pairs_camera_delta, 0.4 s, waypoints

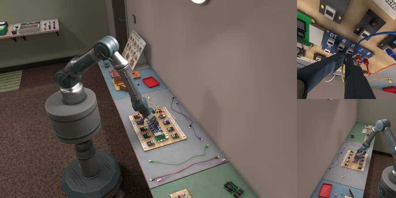R 45 162 1521, 39 53 75, -56 -51 65, 8. Base. Camera 1063, -3 -81 -58

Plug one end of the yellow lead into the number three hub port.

position x=-2 y=+1 z=+0 rotation rx=-1.7 ry=-0.8 rz=+0.1 grip=-1 | base forward=+0 left=+0 turn_left=+0.0
